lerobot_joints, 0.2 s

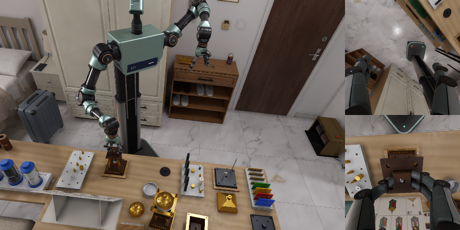R joints -8 28 107 29 -98 -41, 374 -357 189, -2 1 -100, 65 76 -1, 35, tips 0 -26 145, 12 26 146, -12 25 147. L joints 14 125 138 -55 76 -51, 314 326 581, 0 0 -100, 0 -100 0, 126, tips 0 75 145, 12 -74 147, -12 -74 147. Torso joints 942. Base. Camera 1280 -697 1377, -56 49 -67, 59 80 9
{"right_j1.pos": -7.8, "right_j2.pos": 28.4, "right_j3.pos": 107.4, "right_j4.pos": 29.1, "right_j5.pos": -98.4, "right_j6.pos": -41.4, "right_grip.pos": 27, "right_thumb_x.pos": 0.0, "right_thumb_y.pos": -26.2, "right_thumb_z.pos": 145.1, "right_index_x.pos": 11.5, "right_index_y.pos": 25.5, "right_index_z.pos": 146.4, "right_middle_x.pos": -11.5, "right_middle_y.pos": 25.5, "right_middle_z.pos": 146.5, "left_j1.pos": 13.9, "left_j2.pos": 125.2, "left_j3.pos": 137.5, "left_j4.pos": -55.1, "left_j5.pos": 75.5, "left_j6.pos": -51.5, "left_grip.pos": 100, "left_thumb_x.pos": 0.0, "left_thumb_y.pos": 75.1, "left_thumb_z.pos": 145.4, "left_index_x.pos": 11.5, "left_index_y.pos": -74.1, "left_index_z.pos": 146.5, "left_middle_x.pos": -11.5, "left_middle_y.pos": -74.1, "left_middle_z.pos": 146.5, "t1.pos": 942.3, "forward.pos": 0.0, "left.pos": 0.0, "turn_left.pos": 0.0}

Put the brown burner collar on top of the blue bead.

{"right_j1.pos": -7.7, "right_j2.pos": 27.9, "right_j3.pos": 106.4, "right_j4.pos": 28.5, "right_j5.pos": -97.7, "right_j6.pos": -42.0, "right_grip.pos": 16, "right_thumb_x.pos": 0.0, "right_thumb_y.pos": -10.5, "right_thumb_z.pos": 139.7, "right_index_x.pos": 11.5, "right_index_y.pos": 13.0, "right_index_z.pos": 143.4, "right_middle_x.pos": -11.5, "right_middle_y.pos": 11.8, "right_middle_z.pos": 142.6, "left_j1.pos": 13.9, "left_j2.pos": 125.1, "left_j3.pos": 137.5, "left_j4.pos": -55.1, "left_j5.pos": 75.6, "left_j6.pos": -51.4, "left_grip.pos": 100, "left_thumb_x.pos": 0.0, "left_thumb_y.pos": 75.2, "left_thumb_z.pos": 145.4, "left_index_x.pos": 11.5, "left_index_y.pos": -74.1, "left_index_z.pos": 146.5, "left_middle_x.pos": -11.5, "left_middle_y.pos": -74.1, "left_middle_z.pos": 146.5, "t1.pos": 942.3, "forward.pos": 0.0, "left.pos": -0.1, "turn_left.pos": 0.0}
